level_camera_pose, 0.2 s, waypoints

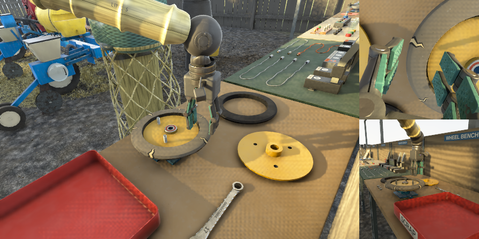R 43 335 481, 0 100 0, -90 0 44, 54. Base. Camera 462, -4 55 83, 100 7 0
R511584370500600500410500544054 B500500500

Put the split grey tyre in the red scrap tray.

R510584370499600500410499544054
